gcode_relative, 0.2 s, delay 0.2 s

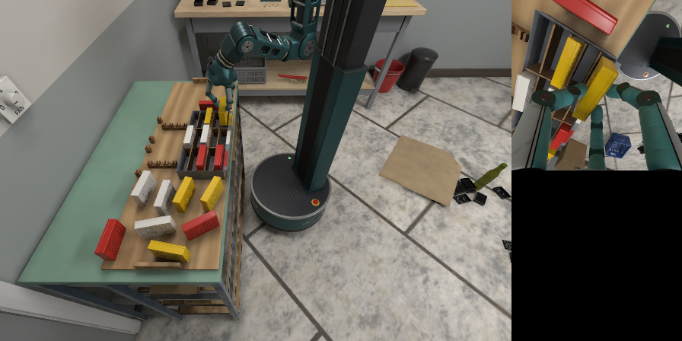R 373 45 979, 4 0 -100, -94 33 -4, 29, tips 0 -24 153, 19 11 152, -20 11 152. Base. Camera 495 778 1505, -19 -59 -78, -95 32 -1

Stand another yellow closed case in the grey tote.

G91 G1 X0.2 Y0.4 Z-21.6 A0.0 B0.0 C0.0 S15.0
M100 (index) 1.3 -0.4 1.3
